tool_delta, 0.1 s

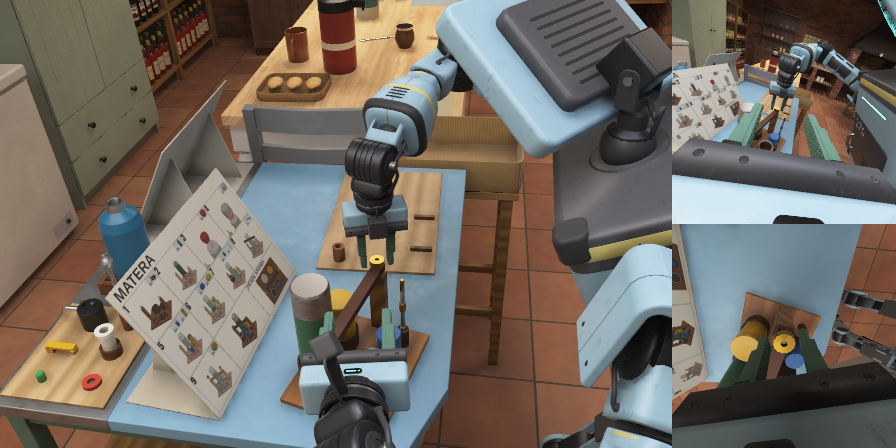R 20 727 932, 0 100 1, 99 0 10, 38. L -14 525 553, 5 7 100, 100 -5 -5, 57. Base. Camera 909, -4 57 82, 100 8 0

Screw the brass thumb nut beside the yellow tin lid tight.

R504501473500502491500 L500500500
